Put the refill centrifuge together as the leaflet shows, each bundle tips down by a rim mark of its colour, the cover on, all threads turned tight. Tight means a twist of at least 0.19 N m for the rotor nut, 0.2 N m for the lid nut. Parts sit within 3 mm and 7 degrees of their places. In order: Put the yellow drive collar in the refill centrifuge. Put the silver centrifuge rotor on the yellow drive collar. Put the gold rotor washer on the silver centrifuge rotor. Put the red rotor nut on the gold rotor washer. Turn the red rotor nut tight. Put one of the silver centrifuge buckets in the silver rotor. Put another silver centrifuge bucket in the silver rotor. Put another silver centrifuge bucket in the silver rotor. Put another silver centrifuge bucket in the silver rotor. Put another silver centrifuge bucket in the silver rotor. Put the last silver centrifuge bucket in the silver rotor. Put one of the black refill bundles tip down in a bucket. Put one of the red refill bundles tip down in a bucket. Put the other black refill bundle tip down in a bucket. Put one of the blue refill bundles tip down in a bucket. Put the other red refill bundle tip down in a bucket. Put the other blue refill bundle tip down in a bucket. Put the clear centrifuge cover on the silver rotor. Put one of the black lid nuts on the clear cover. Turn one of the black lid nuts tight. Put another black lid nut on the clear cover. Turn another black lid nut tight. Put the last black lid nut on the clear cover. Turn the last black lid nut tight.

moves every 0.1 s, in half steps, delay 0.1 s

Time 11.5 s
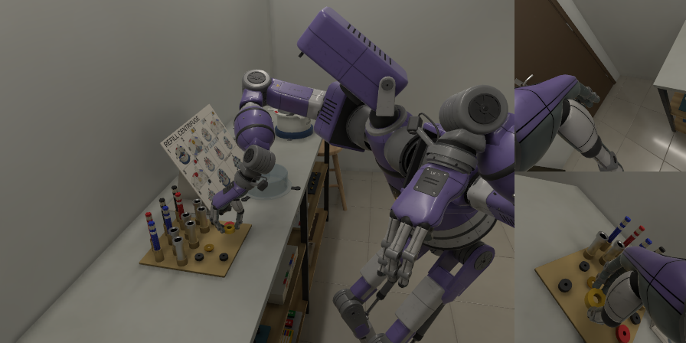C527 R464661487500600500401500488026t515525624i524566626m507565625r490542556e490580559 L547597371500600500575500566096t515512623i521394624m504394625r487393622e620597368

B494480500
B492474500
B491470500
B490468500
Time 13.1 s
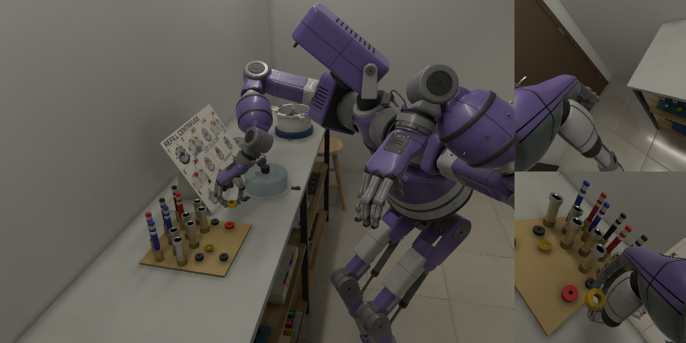C527 R464661522500600500401500488026t515525624i524566626m507565625r490542556e489580594 L547597406500600500575500566096t515512623i521394624m504394625r487393622e619597403

R498492533500504500500
R498484567500508500500
R498478592500510500500
R498476602500512500500
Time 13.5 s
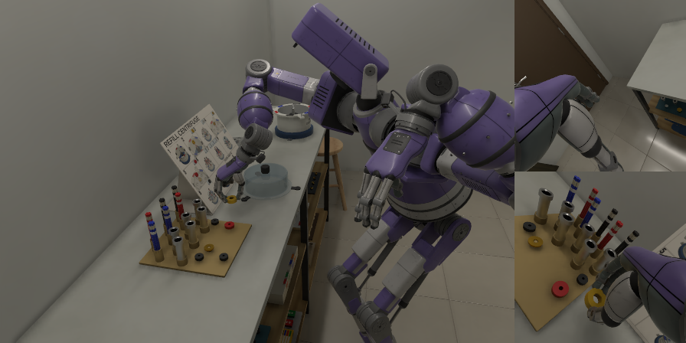C527 R463659529500600500400500491026t515525624i524566626m507565625r490542556e493580601 L547597406500600500575500566096t515512623i521394624m504394625r487393622e619597403

R496474606500512500500
R496474606502512499500
R498474605502512499500
R502474607500514500500t503517496m499492497r500501499
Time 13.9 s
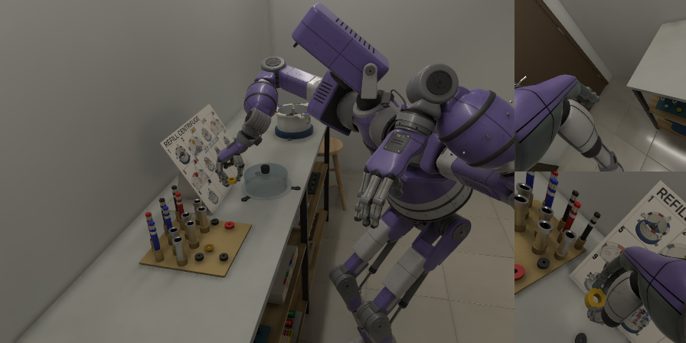C527 R462653552500600500400500500026t515525624i524566626m507565625r490542556e508583623 L547597406500600500575500566096t515512623i521394624m504394625r487393622e620597403

R504476606500514500500
R505476604502512499500
R506474606503512500500
R506476606503514500500e577580525
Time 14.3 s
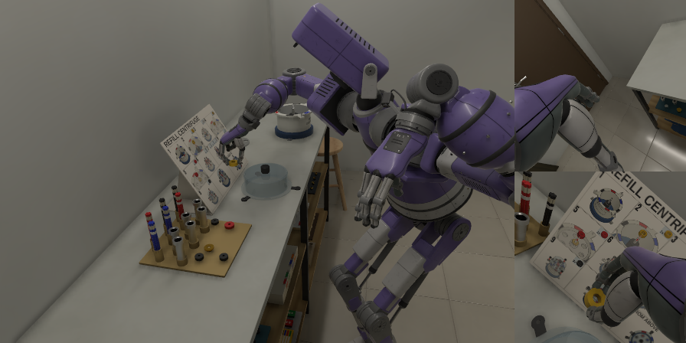C527 R463648576500600499400500510026t517525624i524566626m506565625r490543555e528599638 L547597406500600500575500566096t515512623i521394624m504394625r487393622e620597403

R511478605502514499500e570566513
R515478609502514499500t500516496m500493497e566562505
R516478608500514500500e558554499
R519482606502514499500e553544498
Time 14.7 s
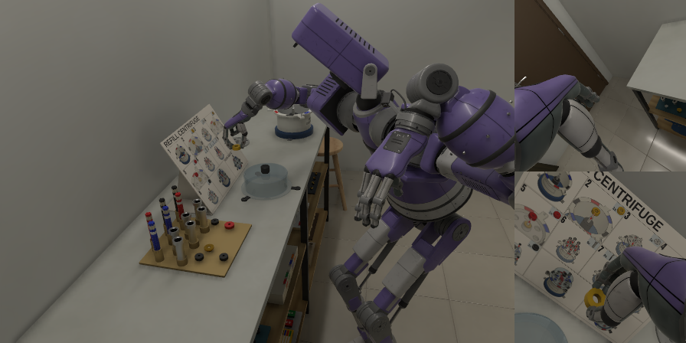C527 R466642599500600499402500520026t517525624i524566626m506565625r490543555e545616642 L547597406500600500575500566096t515512623i521394624m504394625r487393622e619597403

R522486606503514500500
R526490605503514500500
R531492604502514499500
R534494601502514499500
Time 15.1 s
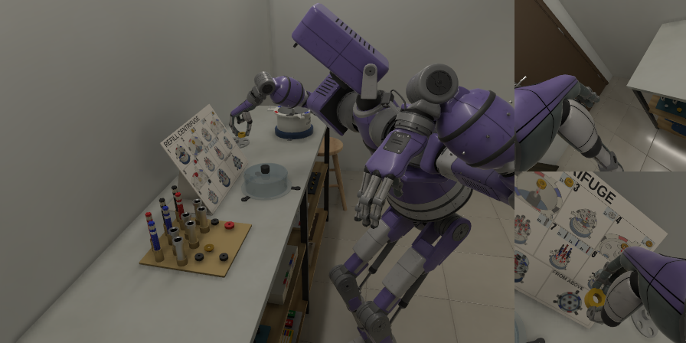C527 R471639623500600500405500530026t516525624i524566626m506565625r490543555e557626641 L547597406500600500575500566096t515512623i521394624m504394625r487393622e619597403

R538494603500514500500
R541494601501514502500
R545494600503514500500e532506495
R550494599502514499500
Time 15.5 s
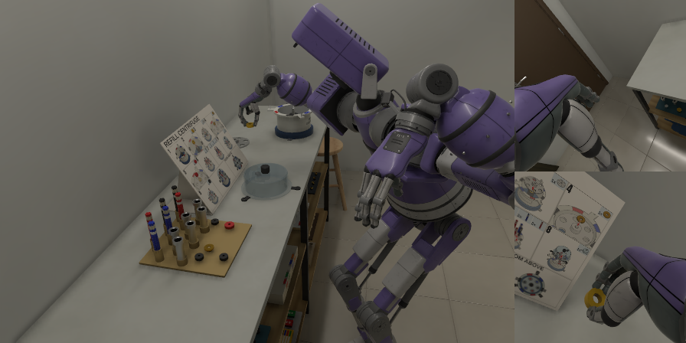C527 R479638645500600499408500539026t516525624i524566626m506565625r490543555e564631639 L547597406500600500575500566096t515512623i521394624m504394625r487393622e619597403

R551494598502514499500
R553496593502514499500
R555494592502514499500
R559494594502514499500t499516495i498491497
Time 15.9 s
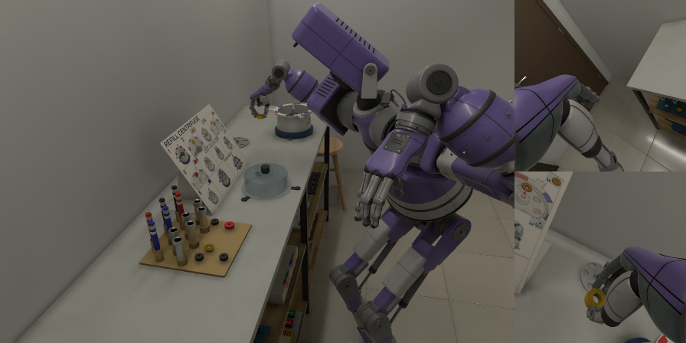C527 R491637666500600499413500549026t516525624i524566626m506565625r490543555e570632638 L547597406500600500575500566096t515512623i521394624m504394625r487393622e620597403

R561494590501514502500
R561496587501514502500
R562496586502514499500
R564494587502514499500
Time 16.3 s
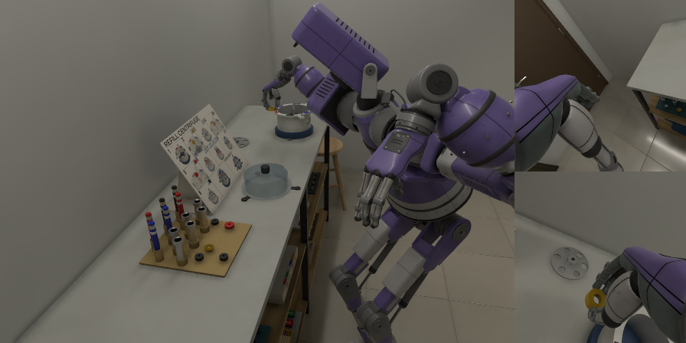C527 R504636687499600499418500558026t514524624i524566625m506565625r490543555e573630638 L547597406500600500575500566096t515512623i521394624m504394625r487393622e620597403

R567494588502512499500t502517496i499492498
R565494586502512499500
R564496582503514500500
R558502574503512500500
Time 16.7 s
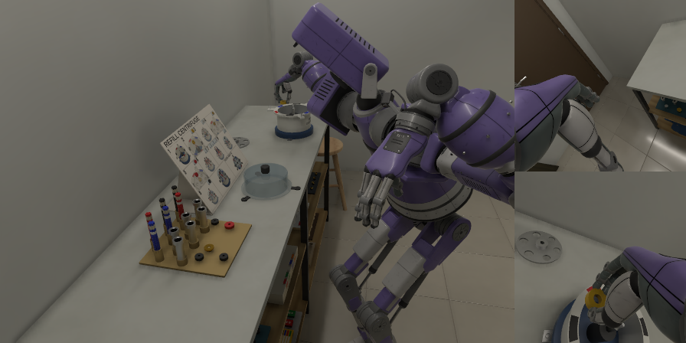C527 R519635706500600499424501565026t515525624i524566625m506565625r490543555e573625640 L547597406500600500575500566096t515512623i521394624m504394625r487393622e620597403

R541514554502508499500
R524524532
R509518514
R503506503502502499500
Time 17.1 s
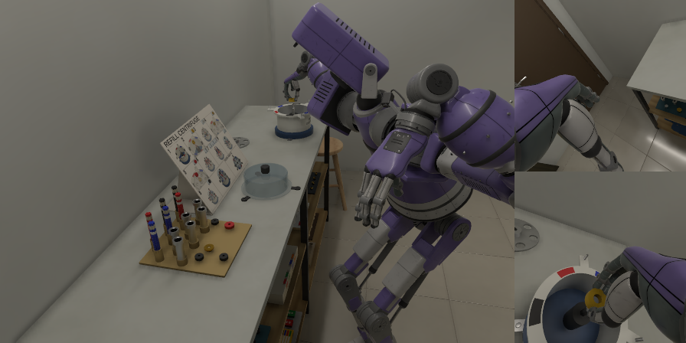C527 R529638718500600499428501570026t515525624i524566625m506565625r490543555e572620642 L547597406500600500575500566096t515512623i521394624m504394625r487393622e620597403

hold
hold
R498500501
R500502503
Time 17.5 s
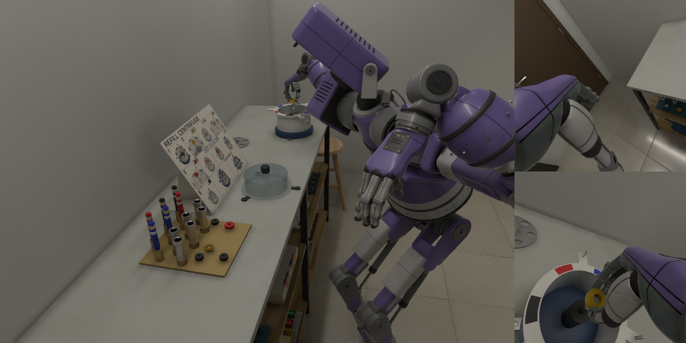C527 R529638718500600500429500570026t515525624i524566625m506565625r490543555e572621641 L547597406500600500575500566096t515512623i521394624m504394625r487393622e620597403

R501506507
R502508509
R501508504
R500510500
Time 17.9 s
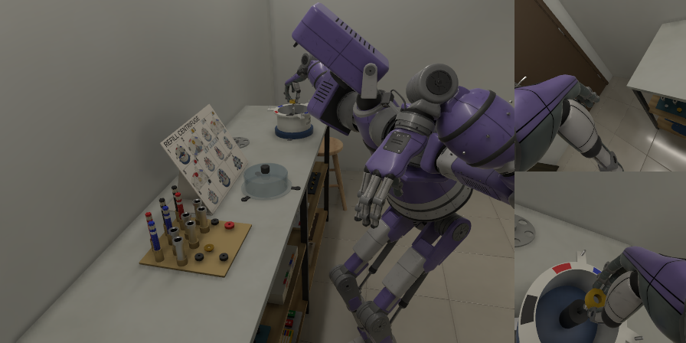C527 R529640720500600500429500570026t515525624i524566625m506565625r490543555e572620642 L547597406500600500575500566096t515512623i521394624m504394625r487393622e620597403

R500512500
R500512500
R500512500
R500512500
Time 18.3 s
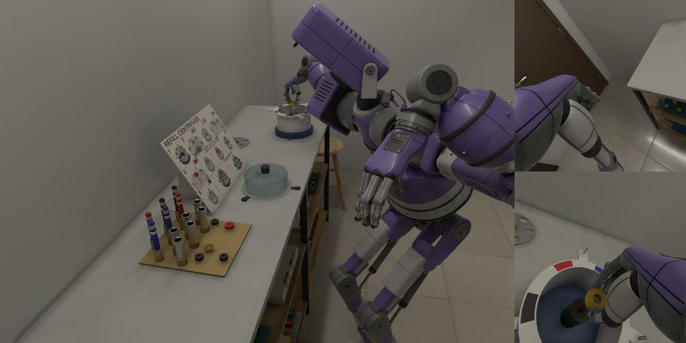C527 R529642720500600500429501570026t515525624i524566625m506565625r490543555e572621641 L547597406500600500575500566096t515512623i521394624m504394625r487393622e620597403

R500510500
R500510500
R500512500
R500512500
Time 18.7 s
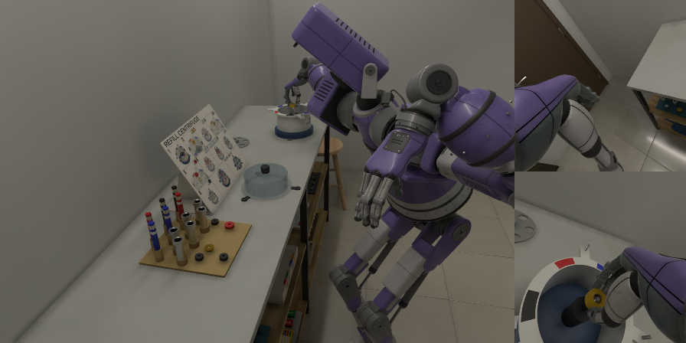C527 R529645720500600500429500570026t515525624i524566625m506565625r490543555e572623641 L547597406500600500575500566096t515512623i521394624m504394625r487393622e620597403

R500510500
R500510500
R500512500
R500512500
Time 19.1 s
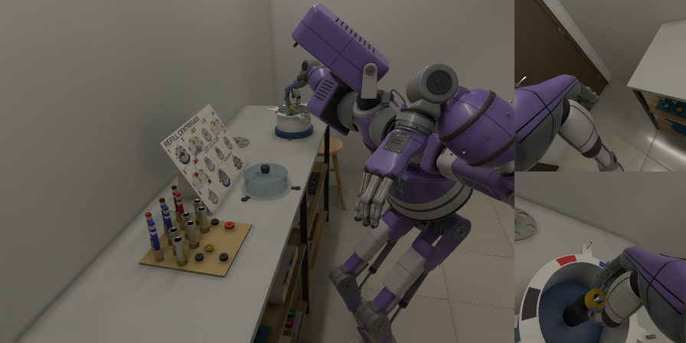C527 R529647720500600500429500570026t515524624i524566625m506565625r490543555e572624640 L547597406500600500575500566096t515512623i521394624m504394625r487393622e620597403

R500498500t503517496
hold
hold
hold
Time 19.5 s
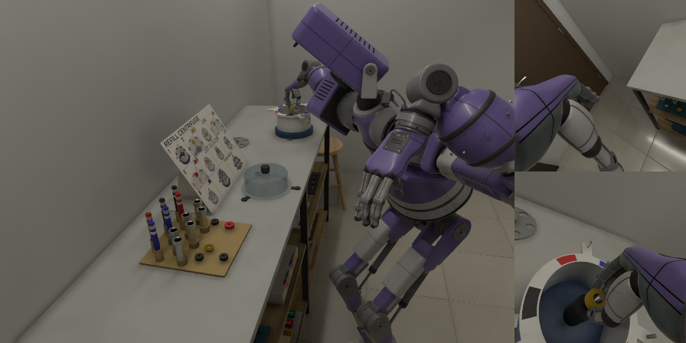C527 R529647720500600500429500570026t516524624i524566625m506565625r490543555e573624640 L547597406500600500575500566096t515512623i521394624m504394625r487393622e620597403

hold
hold
R500494500
R500488500
R500484500
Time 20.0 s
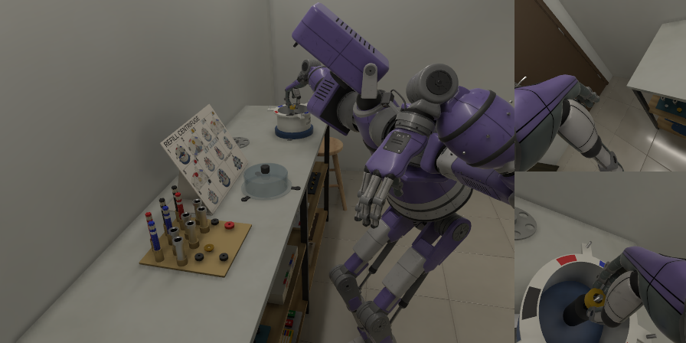C527 R529647720500600500429500570026t516525624i524566625m506565625r490543555e573624640 L547597406500600500575500566096t515512623i521394624m504394625r487393622e620597403

R500484500
R500490500
hold
Rt500517496m500494498
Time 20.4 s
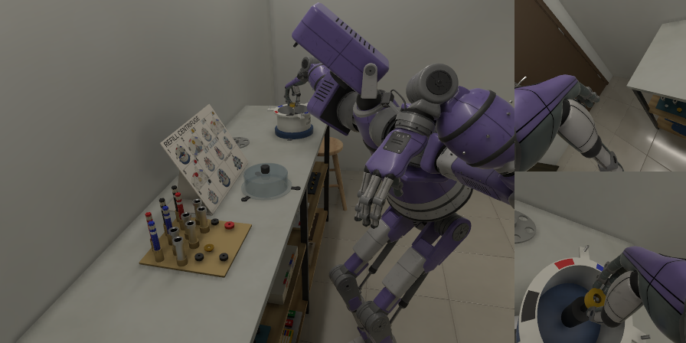C527 R529644720500600500429500570026t516525624i524566625m506565625r490543555e572622641 L547597406500600500575500566096t515512623i521394624m504394625r487393622e620597403

hold
hold
R500506500
R500510500
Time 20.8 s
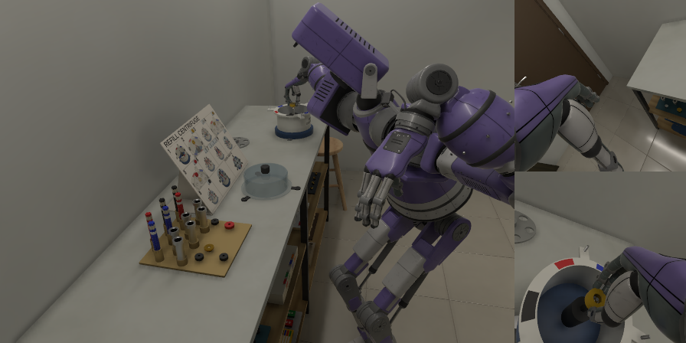C527 R529644720500600500429500570026t515525624i524566625m506565625r490543555e572622641 L547597406500600500575500566096t515512623i521394624m504394625r487393622e620597403

R502512499
R502510499
R500510500
R500512500
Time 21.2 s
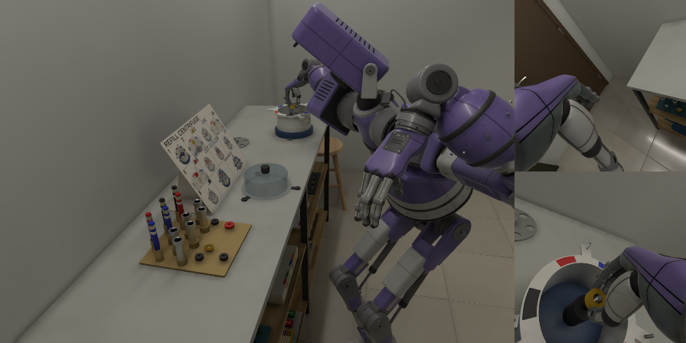C527 R529646720500600500429501570026t515525624i524566625m506565625r490543555e573624640 L547597406500600500575500566096t515512623i521394624m504394625r487393622e620597403

R500512500
R500512500
R500512500
R500512500
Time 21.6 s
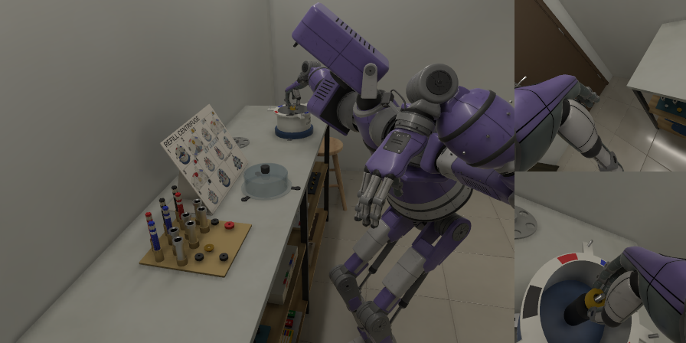C527 R529649720500600500429500570026t515525624i524566625m506565625r490543555e573625640 L547597406500600500575500566096t515512623i521394624m504394625r487393622e620597403

R500510500
R500510500
R500510500
R500512500
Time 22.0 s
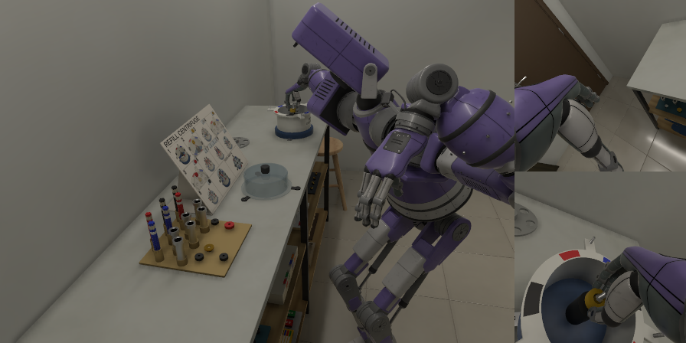C527 R529651720500600500429501570026t515525624i524566625m506565625r490543555e573626640 L547597406500600500575500566096t515512623i521394624m504394625r487393622e620597403

R500512500
R500510500
R500510500
R500512500
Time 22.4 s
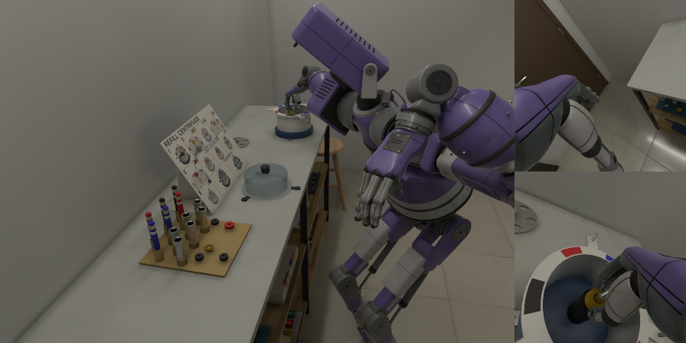C527 R529653720500600500429500570026t515525624i524566625m506565625r490543555e573627639 L547597406500600500575500566096t515512623i521394624m504394625r487393622e620597403

hold
R500500500
hold
hold
hold
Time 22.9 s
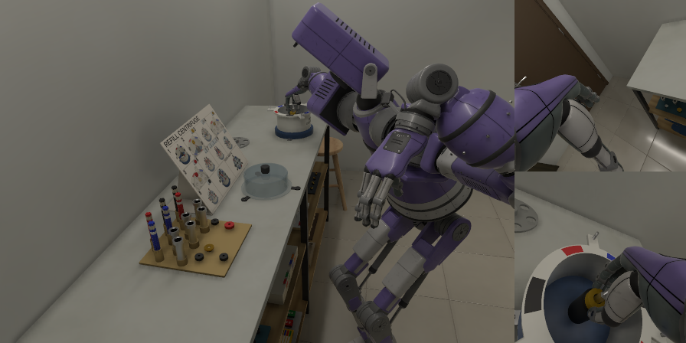C527 R529654720500600500429500570028t515524624i524567625m506566625r490543555e573628639 L547597406500600500575500566096t515512623i521394624m504394625r487393622e620597403

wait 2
Rt502514497i499492498m500494498
Rt501506499i499497499m500498499
Rt500499500i500501500m500501500
Rt500499500
Rt500499500i500502500m500502500
Rt500498500i500502500m500502500
Rt500496500i500505500m500505500r500500501
R501500502t500491500i500509500m500510500r500498505
Rt500494500m500510500r500497506
Rt500497500m500506500r500498507
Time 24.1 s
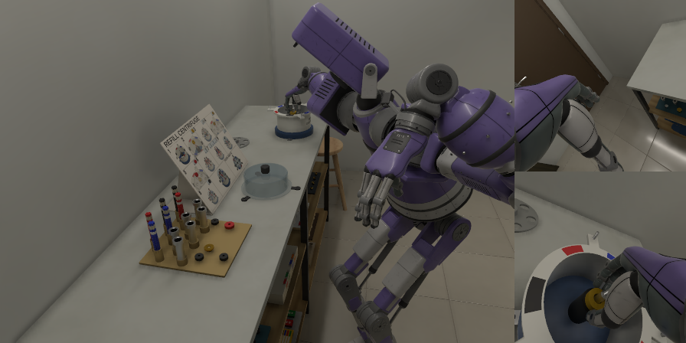C527 R529655720500600500429501570039t515518624i524573626m506572625r490542557e573628639 L547597406500600500575500566096t515512623i521394624m504394625r487393622e620597403

Rr500499506
hold
R499498498
R491480495
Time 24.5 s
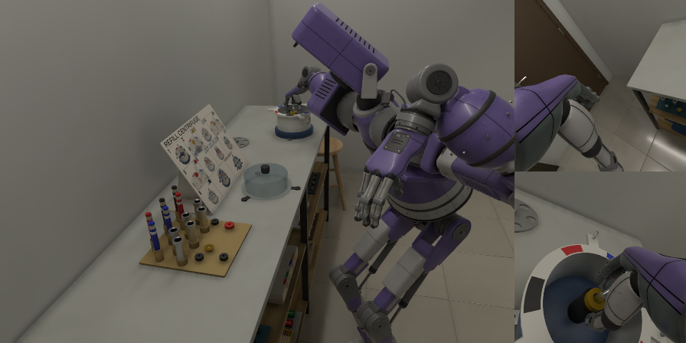C527 R530654720500600500429500570047t515515624i524577625m506578625r490540565e573628639 L547597406500600500575500566096t515512623i521394624m504394625r487393622e620597403

R478458492
R452454485
R426464475
R411482470
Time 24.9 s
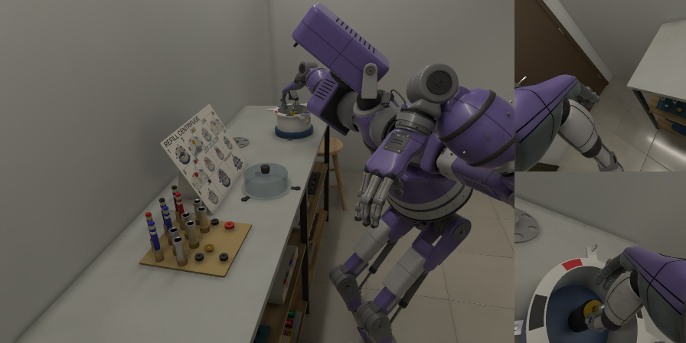C527 R524647718500600500429500570047t515515624i524577625m506578625r490540565e571625640 L547597406500600500575500566096t515512623i521394624m504394625r487393622e620597403

R407494468
R405506469
R405518469
R409526468
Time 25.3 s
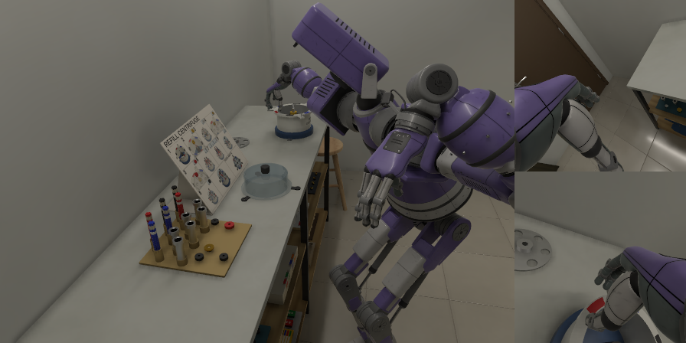C527 R504646711501600500429501570047t515515624i524577625m506578625r490540566e563625641 L547597406500600500575500566096t515512623i521394624m504394625r487393622e619597403

R411530470
R411532470
R411534470500500503500
R412536471
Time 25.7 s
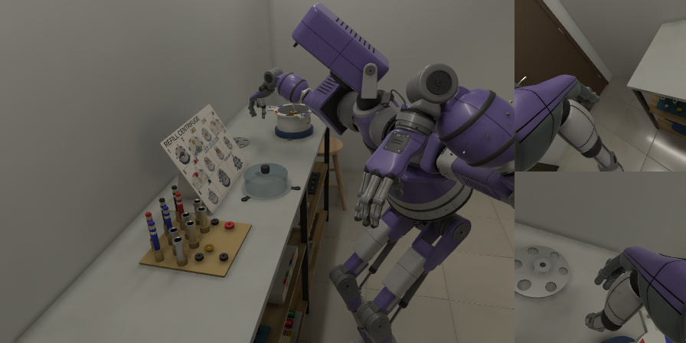C527 R483652704501600500429501570047t515515624i524577625m506578625r490540566e554625641 L547597406500600500575500566096t515512623i521394624m504394625r487393622e619597403

R411536470
R413536470
R422538474
R446536482501500502500e469476497
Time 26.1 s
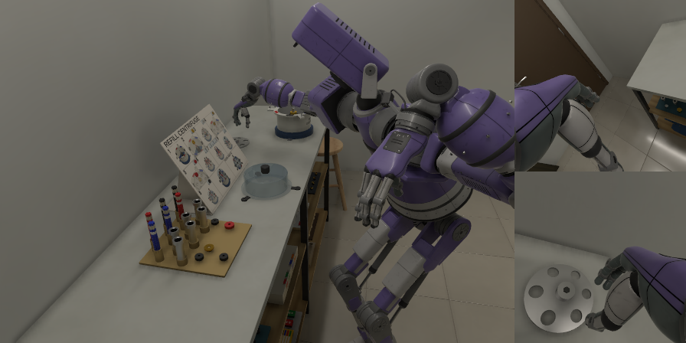C527 R464660697501600500429501570047t515515624i524577625m506578625r490540566e543621640 L547597406500600500575500566096t515512623i521394624m504394625r487393622e620597403

R470536491
R487528497
hold
hold
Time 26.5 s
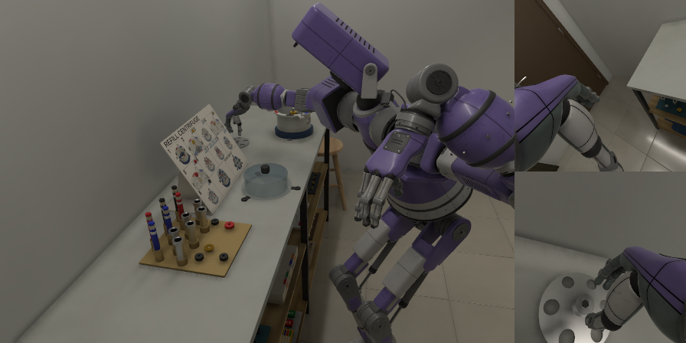C527 R456667695500600500429500570047t515515624i524577625m506578625r490540566e538617640 L547597406500600500575500566096t515512623i521394624m504394625r487393622e620597403

hold
R498518494
R495536491
R498542494
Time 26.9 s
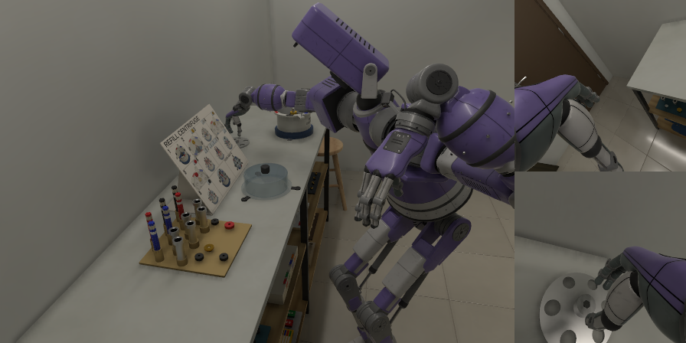C527 R456669694500600500429500570047t515515624i524577625m506578625r490540566e538618640 L547597406500600500575500566096t515512623i521394624m504394625r487393622e620597403

R499536498
R500522500
hold
hold
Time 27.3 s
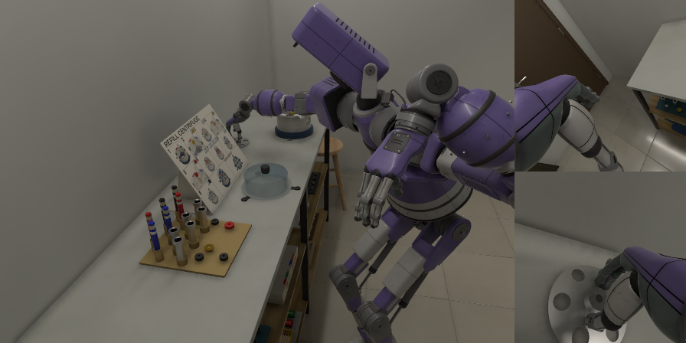C527 R455676694500600500429500570047t515515624i524577625m506578625r490540566e537620639 L547597406500600500575500566096t515512623i521394624m504394625r487393622e620597403

hold
Rt500505500i500495500m500495500
hold
Rt500505500i500495500m500495500
Rt500504500i500495500m501495500
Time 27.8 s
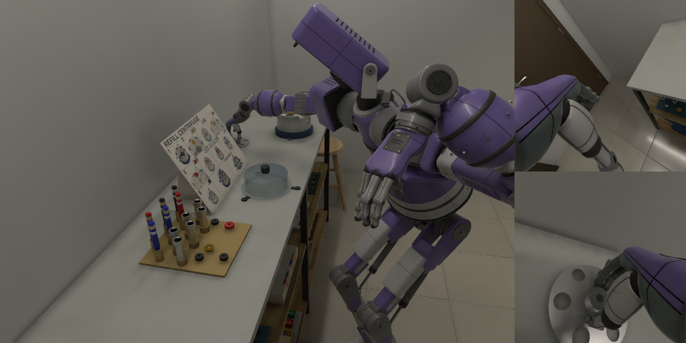C527 R455676694500600500429500570040t515519624i524574625m506574625r490540566e537620639 L547597406500600500575500566096t515512623i521394624m504394625r487393622e620597403

Rt500504500i500495500m501495500
Rt500504500i500495500m500495500
Rt500499500i500494500m500495500
Rt501504499i499497499m500498499
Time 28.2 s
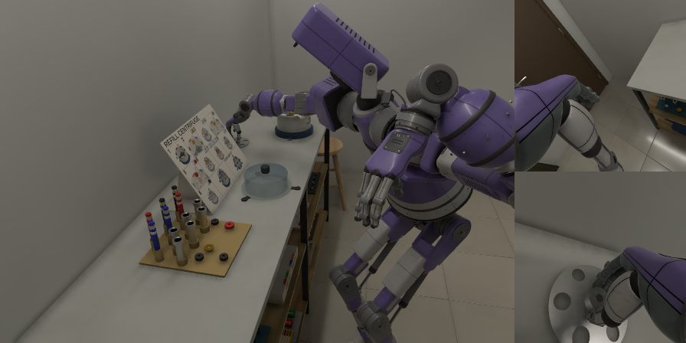C527 R455676694500600500429500570031t515522625i524568626m506568626r490540566e537620639 L547597406500600500575500566096t515512623i521394624m504394625r487393622e620597403

Rt501514497i499494498m500495498r500501498
Rt502523494i498492497m499492497r500500497
Rt502524493i499490497m499491496r500500497
Ri499489497m499490496r500500497
Rr500500497
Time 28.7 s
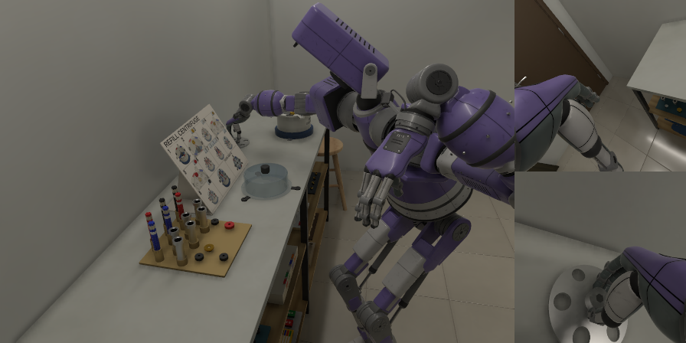C527 R455676694500600500429500570028t515524624i524567625m506568625r490540563e537620639 L547597406500600500575500566096t515512623i521394624m504394625r487393622e620597403

Rt502522494
Rt501519495i498490497m500491497r500501497
R507484502t501515497i498492498m500493498
R518458506r500501497
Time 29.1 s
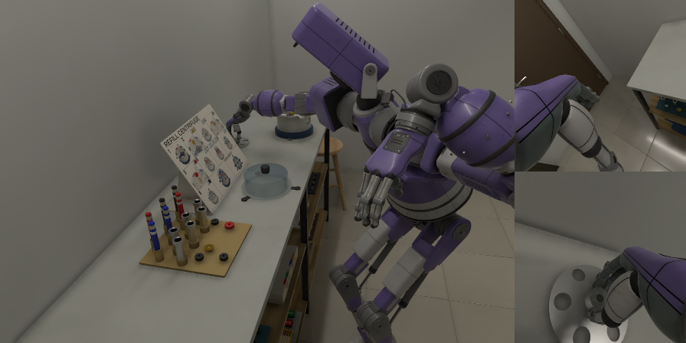C527 R455677694500600500429500570028t515524624i524567625m506568625r490541559e537620639 L547597406500600500575500566096t515512623i521394624m504394625r487393622e620597403

R536436512r500501498
R558428520t501517496m500492497
R574426527t501520495i499490498m500491497r500501499
R581428529t502522494i499489497m500490496r500501499
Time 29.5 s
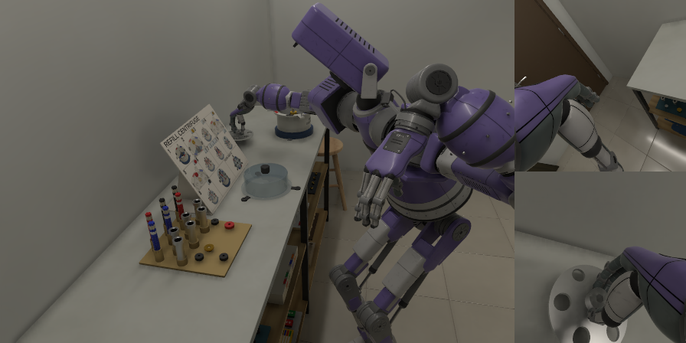C527 R463665696499600500429499570029t515524624i524567625m506568625r490542557e545621641 L547597406500600500575500566096t515512623i521394624m504394625r487393622e620597403

R582434528499500498500t502523493i499488497m500489496
R581434527
R582436528
R585440528
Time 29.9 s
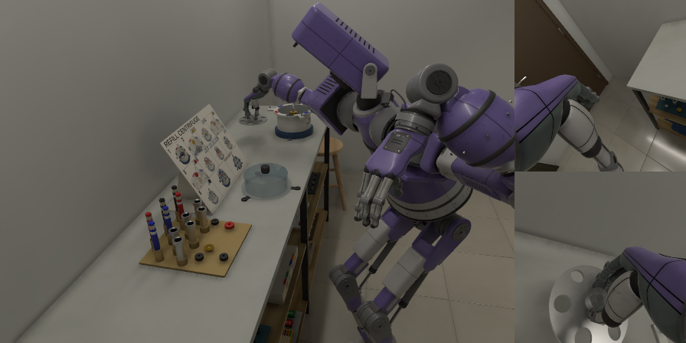C527 R479651702499600500429499570028t514524624i524567625m506568625r490543556e554623642 L547597406500600500575500566096t515512623i521394624m504394625r487393622e620597403

R591448532
R593460532
R598472534e535490502
R600476534
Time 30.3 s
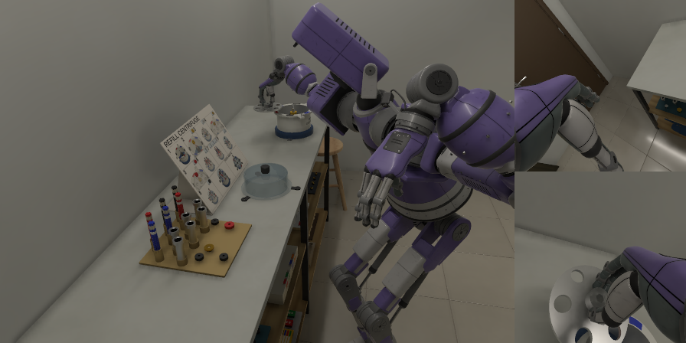C527 R500638709499600500429500570028t514524624i524567625m506568625r490543556e561622642 L547597406500600500575500566096t515512623i521394624m504394625r487393622e620597403

R600480534
R596486532
R578498526
R551516518
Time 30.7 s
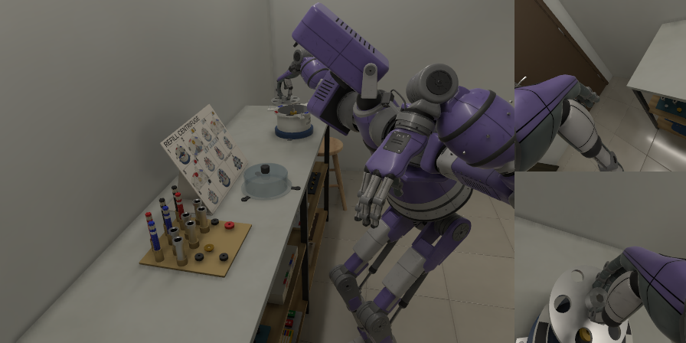C527 R522634717499600500429500570028t514524624i524567625m506568625r490543556e568619642 L547597406500600500575500566096t515512623i521394624m504394625r487393622e620597403

R526520510
hold
hold
hold
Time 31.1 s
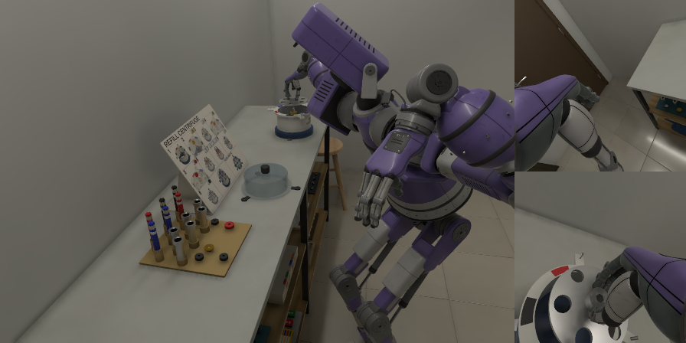C527 R529637720500600500429500570028t514524624i524567625m506568625r490543556e570620642 L547597406500600500575500566096t515512623i521394624m504394625r487393622e620597403

R500500500500502500500
R500504497500508500500
R499508496500512500500t503522494
R499508496500510500500
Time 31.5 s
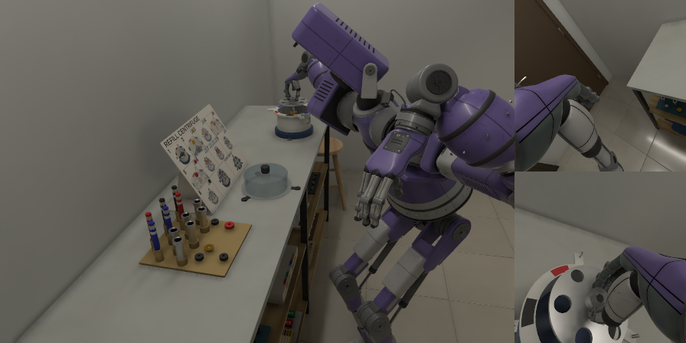C527 R529637719500600500432500573028t514524624i524567625m506568625r490543556e571621642 L547597406500600500575500566096t515512623i521394624m504394625r487393622e620597403

R499508498
R500510500
R500510500
R500510500
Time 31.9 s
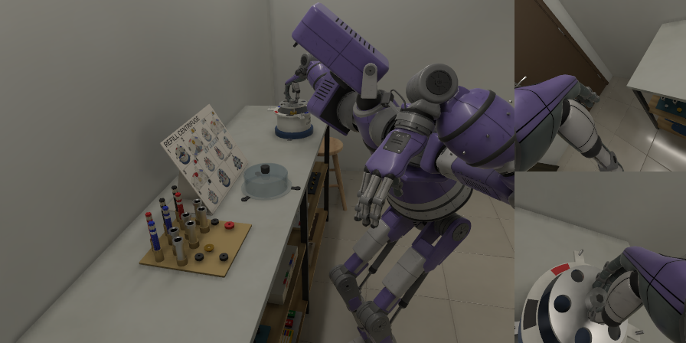C527 R529640719500600500434500575028t514524624i524567625m506568625r490543556e571623641 L547597406500600500575500566096t515512623i521394624m504394625r487393622e620597403

R500510500
R500510500
R500508500
R500508500
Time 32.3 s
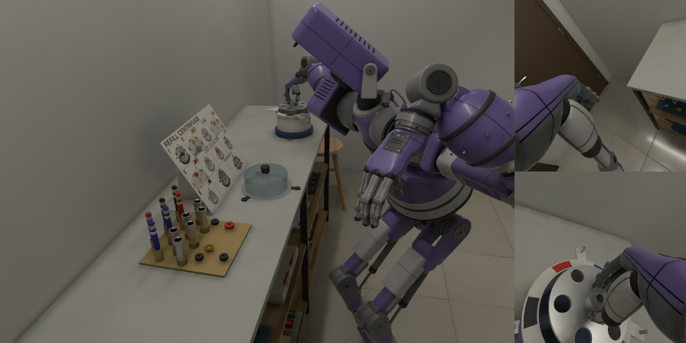C527 R529642719500600500434500575028t514524624i524567625m506568625r490543556e572624640 L547597406500600500575500566096t515512623i521394624m504394625r487393622e620597403

R502510499
R500510497
R499510498
R500508500
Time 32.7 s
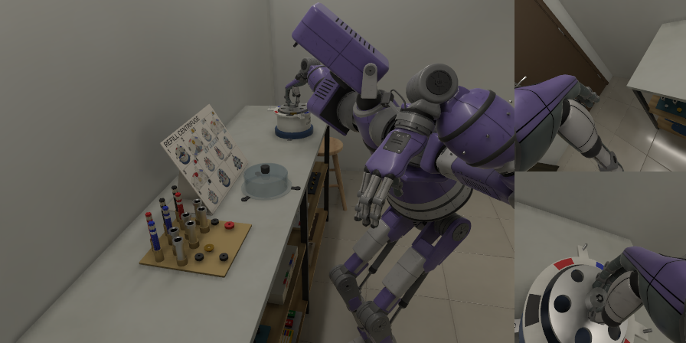C527 R529645719500600500434500575028t514524624i524567625m506568625r490543556e572626640 L547597406500600500575500566096t515512623i521394624m504394625r487393622e620597403

R502510499
R500510500
R500510500
R502510499
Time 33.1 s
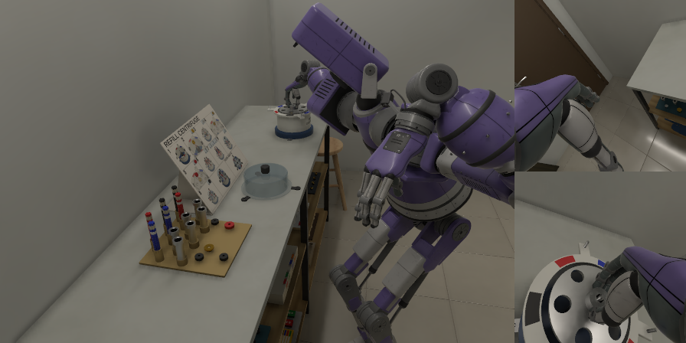C527 R529647719500600500434500575028t514524624i524567625m506568625r490543556e572627639 L547597406500600500575500566096t515512623i521394624m504394625r487393622e620597403

R502508499
R500508500t504522494i497488496
R500510500
hold
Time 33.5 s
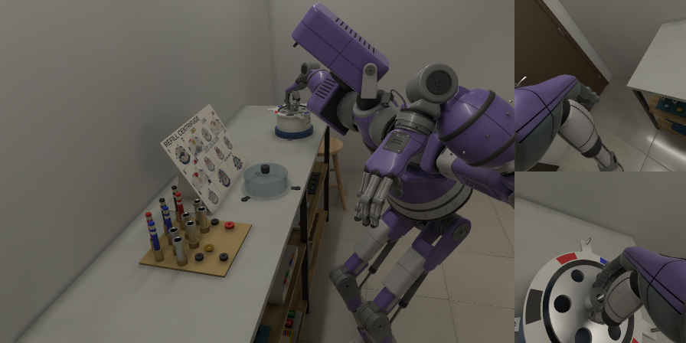C527 R529649719500600500434500575028t515524624i524567625m506568625r490543556e572628639 L547597406500600500575500566096t515512623i521394624m504394625r487393622e620597403

R502504499
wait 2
R500498500
hold
R500500500
